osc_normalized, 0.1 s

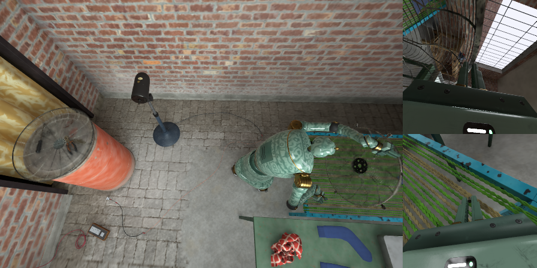R 562 -345 463, 56 -49 -67, -66 -76 1, 9. L 745 -58 1120, 90 -43 -9, 11 1 99, 9. Base. Camera -528 -523 2359, -7 40 -91, 100 8 -4

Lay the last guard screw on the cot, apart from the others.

[0.002, -0.020, -0.025, 0.000, 0.000, 0.000, 1.00, 0.000, 0.000, 0.000, 0.000, 0.000, 0.000, 1.00, 0.000, 0.000, 0.000]
